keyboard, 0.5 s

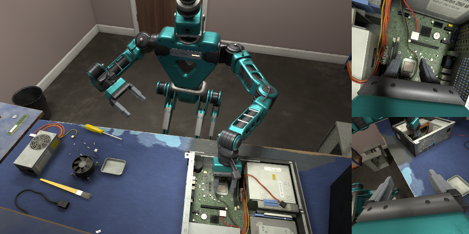R -177 733 730, 74 51 -44, -52 1 -85, 94. L 168 856 421, -2 93 -37, -100 0 6, 50. Camera 914, -1 74 67, 100 1 0

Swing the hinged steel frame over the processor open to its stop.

L> a2 f24 s6 e3
